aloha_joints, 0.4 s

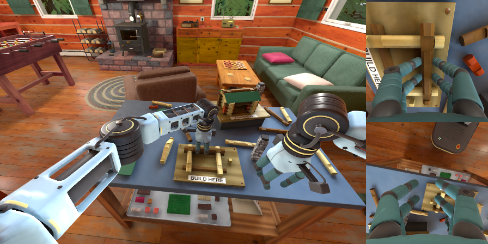R joints 93 54 -82 122 -84 98 138, 397 -176 189, 1 0 -100, -34 94 -1, 32, tips 19 -24 131, 19 24 131, -19 24 131, -19 -24 131. L joints 79 3 -88 46 -98 83 51, 580 36 39, -1 0 -100, 99 14 -1, 17, tips 19 16 130, 19 -16 131, -19 -16 131, -19 16 131. Torso joints 666. Base. Head 13 40. Camera 137 18 575, 74 18 -65, 23 -97 0
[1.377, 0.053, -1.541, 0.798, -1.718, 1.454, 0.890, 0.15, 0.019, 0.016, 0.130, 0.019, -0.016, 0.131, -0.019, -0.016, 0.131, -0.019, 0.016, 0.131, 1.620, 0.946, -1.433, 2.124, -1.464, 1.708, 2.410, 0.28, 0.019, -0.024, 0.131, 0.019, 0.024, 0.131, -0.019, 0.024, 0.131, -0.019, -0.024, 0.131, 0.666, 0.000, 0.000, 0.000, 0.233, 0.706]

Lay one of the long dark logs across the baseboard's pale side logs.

[1.377, 0.055, -1.542, 0.799, -1.718, 1.453, 0.889, 0.24, 0.019, 0.022, 0.131, 0.019, -0.022, 0.131, -0.019, -0.022, 0.131, -0.019, 0.022, 0.131, 1.620, 0.946, -1.433, 2.123, -1.465, 1.708, 2.409, 0.28, 0.019, -0.024, 0.131, 0.019, 0.024, 0.131, -0.019, 0.023, 0.131, -0.019, -0.024, 0.131, 0.666, 0.000, 0.000, 0.000, 0.233, 0.706]
